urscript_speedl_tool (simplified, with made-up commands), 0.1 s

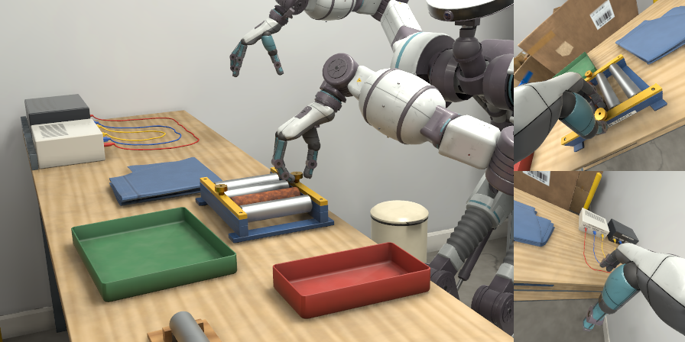R -12 339 2268, 0 100 0, -100 0 10, 119, tips 21 -14 152, 30 130 154, 6 130 155. L 77 484 1600, 1 100 -1, 94 0 35, 28, tips 21 -34 153, 34 -83 155, 9 -82 154. Base. Camera 575, -1 29 96, 100 4 0

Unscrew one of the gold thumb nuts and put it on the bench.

right: speedl(in_tool([0.000, 0.000, 0.000, 0.00, 0.00, 0.00]), a=5)
right: rq_move(0)
right: set_thumb([0.000, 0.000, 0.000])
right: set_index([0.000, 0.000, 0.000])
right: set_middle([0.000, 0.000, 0.000])
left: speedl(in_tool([-0.076, 0.007, 0.002, 0.00, 0.00, 0.00]), a=5)
left: rq_move(195)
left: set_thumb([0.000, 0.000, 0.000])
left: set_index([0.000, 0.000, 0.000])
left: set_middle([0.000, 0.000, 0.000])
set_base([0.000, 0.000, 0.00])
